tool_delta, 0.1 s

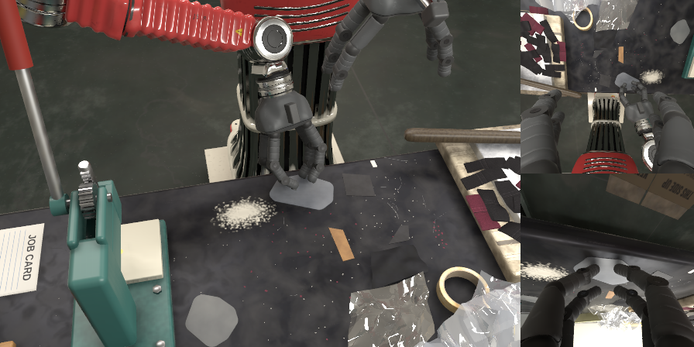R 57 655 570, 24 84 -49, 90 0 43, 19, tips 19 -18 147, 18 17 147, -18 17 147, -18 -17 147. L 162 404 543, 0 100 0, -98 0 -18, 126, tips 18 74 147, 18 -74 147, -18 -74 147, -18 74 147. Camera 682, -1 75 66, 100 1 0

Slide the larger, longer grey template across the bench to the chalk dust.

R484504496501500501507t501497501i500504502m500500500r500500500 L505496484
